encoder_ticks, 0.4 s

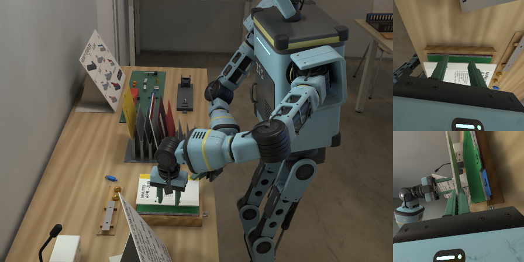R joints 44 -1 -99 79 -57 -50 9, 371 209 876, 76 65 -9, -1 -12 -99, 3. L joints 84 55 -95 83 -87 70 -84, 478 360 906, -3 -15 -99, 94 -35 3, 45. Torso joints 518. Base. Camera 633 1624 1916, -16 -85 -51, -99 16 4
2552,2040,919,2946,1397,1474,2151,3,3000,2672,966,2990,1053,2848,1093,45,518,0,0,2048

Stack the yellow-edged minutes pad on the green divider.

2545,2034,916,2920,1387,1481,2160,0,3000,2672,966,2990,1053,2847,1093,45,518,0,0,2048
